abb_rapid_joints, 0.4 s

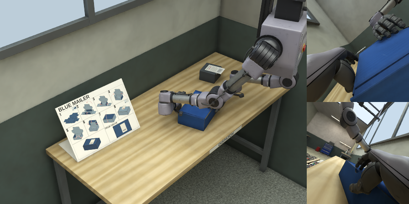R joints -18 -2 100 84 -69 -87, 312 -7 72, 17 71 -68, 35 60 72, 52, tips 14 13 125, 23 80 125, 5 81 125, -14 81 122, -35 81 109. L joints 29 -2 49 71 -87 -102, 492 19 58, -2 -58 -81, 3 81 -58, 90, tips 15 6 124, 25 -99 125, 5 -99 125, -15 -99 121, -38 -94 107. Torso joints 595. Base. Camera -257 1810 1451, 38 -72 -58, -89 -46 -1
T_ROB_R: MoveAbsJ [-18.0,-2.3,100.3,84.1,-69.2,-87.4], vmax, fine, tool0;
T_ROB_R: g_MoveTo 52.4;
T_ROB_R: Set_thumb [14.4,13.0,124.6];
T_ROB_R: Set_index [23.5,80.1,125.3];
T_ROB_R: Set_middle [5.0,80.7,125.2];
T_ROB_R: Set_ring [-13.8,81.2,122.0];
T_ROB_R: Set_little [-35.2,81.0,109.4];
T_ROB_L: MoveAbsJ [28.6,-2.5,49.0,70.7,-86.7,-102.2], vmax, fine, tool0;
T_ROB_L: g_MoveTo 89.9;
T_ROB_L: Set_thumb [14.8,5.8,124.4];
T_ROB_L: Set_index [25.3,-99.2,125.4];
T_ROB_L: Set_middle [5.0,-99.2,125.3];
T_ROB_L: Set_ring [-15.4,-98.9,121.4];
T_ROB_L: Set_little [-38.1,-94.4,107.0];
Set_torso [594.8];
Set_base [0.0,0.0,0.0];

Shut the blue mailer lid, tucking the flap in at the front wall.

T_ROB_R: MoveAbsJ [-19.9,-2.8,105.8,82.2,-69.8,-83.4], vmax, fine, tool0;
T_ROB_R: g_MoveTo 51.3;
T_ROB_R: Set_thumb [14.5,12.8,124.6];
T_ROB_R: Set_index [23.5,79.8,125.3];
T_ROB_R: Set_middle [5.0,77.9,125.2];
T_ROB_R: Set_ring [-13.7,80.9,122.0];
T_ROB_R: Set_little [-35.0,81.2,109.4];
T_ROB_L: MoveAbsJ [29.8,-1.6,47.9,71.3,-87.3,-102.3], vmax, fine, tool0;
T_ROB_L: g_MoveTo 90.4;
T_ROB_L: Set_thumb [14.9,6.5,124.4];
T_ROB_L: Set_index [25.3,-99.1,125.5];
T_ROB_L: Set_middle [5.0,-99.3,125.3];
T_ROB_L: Set_ring [-15.6,-98.4,121.4];
T_ROB_L: Set_little [-38.1,-97.0,105.7];
